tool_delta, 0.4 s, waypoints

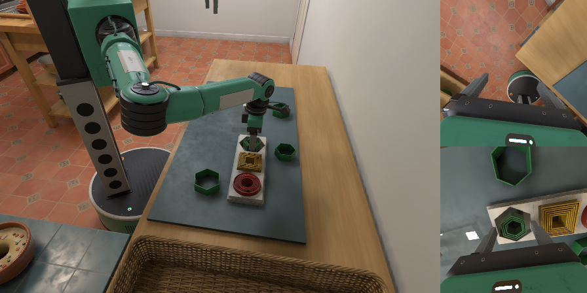R 117 591 712, -1 100 0, -16 0 -99, 76. L -48 367 1557, 0 100 0, 39 0 -92, 110. Base. Camera 1448, 0 66 75, 100 0 0

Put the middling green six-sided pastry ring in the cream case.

R551508467500501500500 L500500500500500500500 B500500500
